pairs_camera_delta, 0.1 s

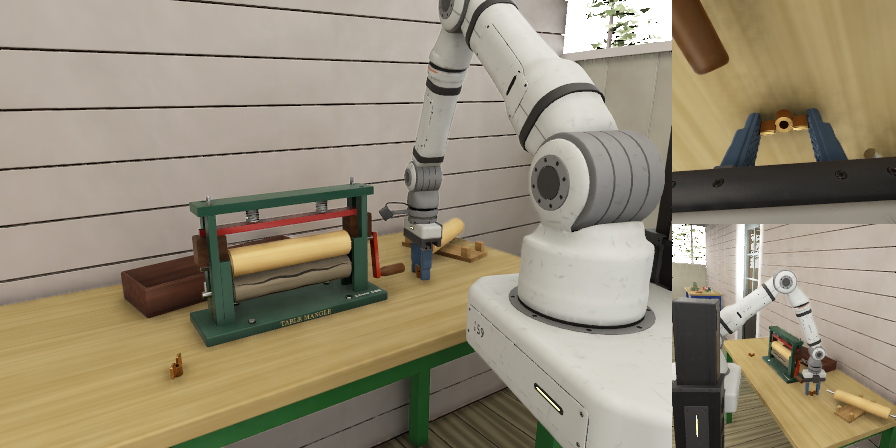R 199 110 1090, 2 97 25, -23 -24 94, 44. Base. Camera 390, -2 -97 -24

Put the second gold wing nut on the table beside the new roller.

position x=-1 y=+1 z=+0 grip=+12 | base forward=+0 left=+0 turn_left=+0.0
